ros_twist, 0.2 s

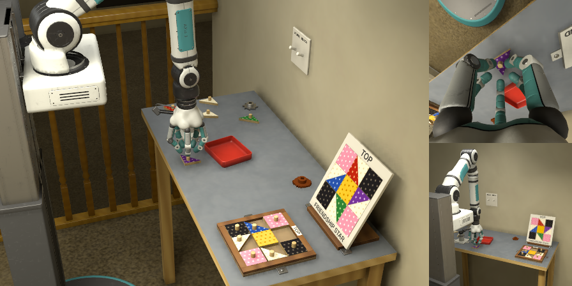R 404 59 56, 0 0 -100, 99 14 0, 35, tips 0 -25 146, 24 -8 147, 15 20 147, -15 21 146, -25 -8 146. Base. Camera 112 -1512 1060, 20 83 -53, 97 -24 0

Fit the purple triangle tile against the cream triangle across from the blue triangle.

twist: {linear: {x: -0.004, y: -0.004, z: -0.056}, angular: {x: 0.00, y: 0.00, z: 0.00}}
gripper: {position: 0.029}
thumb: {thumb_x: 0.000, thumb_y: 0.020, thumb_z: 0.000}
index: {index_x: -0.025, index_y: 0.006, index_z: -0.001}
middle: {middle_x: -0.013, middle_y: -0.018, middle_z: 0.000}
ring: {ring_x: 0.008, ring_y: -0.017, ring_z: 0.005}
little: {little_x: 0.020, little_y: 0.008, little_z: -0.001}
cmd_vel: {linear: {x: 0.000, y: 0.000}, angular: {z: 0.00}}
